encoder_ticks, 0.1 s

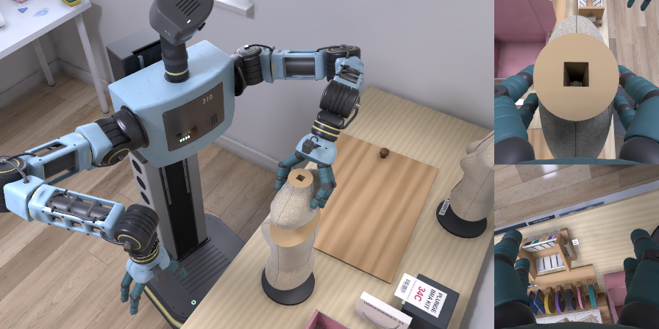R joints -23 111 31 113 110 -89 -57, 409 -346 1053, 0 0 -100, 0 100 0, 112, tips 19 -66 131, 19 66 131, -19 66 131, -19 -66 131. L joints 105 33 -78 89 113 -72 74, 508 -6 1188, 15 -61 -77, -97 -24 0, 72, tips 19 43 131, 19 -45 131, -19 -51 132, -19 50 131. Torso joints 691. Base. Camera 924 -525 1996, -51 45 -74, 66 75 0
1785,3307,2406,3337,3300,1040,1396,112,19,-66,131,19,66,131,-19,66,131,-19,-66,131,3242,2422,1166,3063,3338,1224,2895,72,19,43,131,19,-45,131,-19,-51,132,-19,50,131,691,0,0,2048

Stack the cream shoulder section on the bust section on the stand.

1785,3307,2406,3337,3300,1040,1396,112,19,-66,131,19,66,131,-19,66,131,-19,-66,131,3232,2429,1162,3076,3332,1235,2895,57,19,16,127,19,-2,121,-19,-8,126,-19,6,125,691,0,0,2048
